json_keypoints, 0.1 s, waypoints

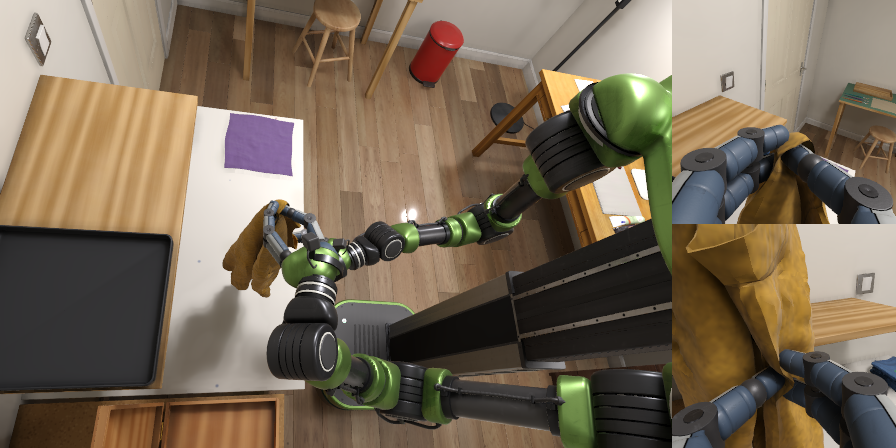R 558 -113 1217, 98 -17 -7, -17 -98 0, 0, tips 0 -7 145, 12 4 147, -12 4 147. L 595 -87 1445, 46 -86 -24, -88 -47 1, 0, tips 0 5 146, 12 -5 148, -12 -6 147. Base. Camera 649 195 2041, -23 -40 -89, -97 -1 25
{"right": {"points": [440.4, -92.1, 1225.5, 559.9, -103.0, 1216.6, 556.5, -122.7, 1216.6], "thumb": [0.0, -7.3, 145.4], "index": [11.5, 4.2, 146.6], "middle": [-11.5, 4.1, 147.3]}, "left": {"points": [539.7, 15.5, 1473.9, 585.7, -92.0, 1445.0, 603.4, -82.5, 1444.9], "thumb": [0.0, 5.3, 146.3], "index": [11.5, -5.2, 147.5], "middle": [-11.5, -6.4, 147.4]}, "base": [0.0, 0.0, 0.000]}

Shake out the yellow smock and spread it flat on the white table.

{"right": {"points": [440.6, -92.0, 1225.9, 560.3, -102.4, 1217.2, 556.8, -122.4, 1217.2], "thumb": [0.0, 22.8, 125.7], "index": [11.5, -19.9, 132.7], "middle": [-11.5, -21.8, 132.2]}, "left": {"points": [539.6, 14.1, 1474.1, 586.1, -93.1, 1444.8, 603.7, -83.6, 1444.7], "thumb": [0.0, -27.3, 124.1], "index": [11.5, 19.5, 133.3], "middle": [-11.5, 19.3, 133.3]}}
